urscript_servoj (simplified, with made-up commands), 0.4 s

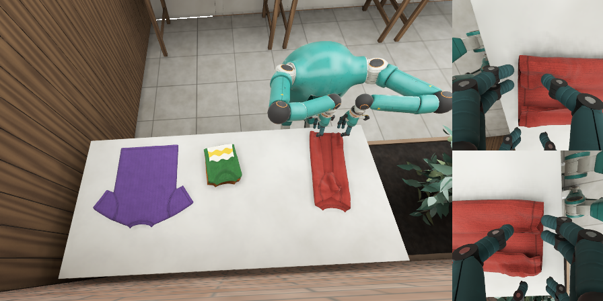R joints 134 51 -86 138 99 -76 -56, 311 -44 865, 7 1 -100, -99 15 -7, 36, tips 0 -27 146, 12 26 147, -12 26 147. L joints 126 62 -80 143 98 -80 -80, 319 89 863, 6 -3 -100, 99 -15 6, 35, tips 0 27 146, 12 -26 147, -12 -26 147. Torso joints 356. Base. Camera 923 -542 1963, -43 -1 -90, 6 100 -4
right: servoj([2.3454, 0.8893, -1.5020, 2.4132, 1.7227, -1.3224, -0.9843])
right: rq_move(183)
right: set_thumb([0.000, -0.027, 0.146])
right: set_index([0.012, 0.026, 0.147])
right: set_middle([-0.012, 0.026, 0.147])
left: servoj([2.1915, 1.0750, -1.3908, 2.4878, 1.7031, -1.4006, -1.4029])
left: rq_move(183)
left: set_thumb([0.000, 0.027, 0.146])
left: set_index([0.012, -0.026, 0.147])
left: set_middle([-0.012, -0.026, 0.147])
set_torso([0.356])
set_base([0.000, 0.000, 0.0000])

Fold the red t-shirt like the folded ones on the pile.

right: servoj([2.3420, 0.8802, -1.5009, 2.4255, 1.7151, -1.3188, -0.9791])
right: set_middle([-0.012, 0.025, 0.147])
left: servoj([2.1879, 1.0721, -1.3930, 2.4860, 1.7014, -1.3998, -1.3866])
left: set_thumb([0.000, 0.026, 0.146])
left: set_index([0.012, -0.025, 0.147])
left: set_middle([-0.012, -0.025, 0.147])
set_base([0.000, 0.000, -0.0002])
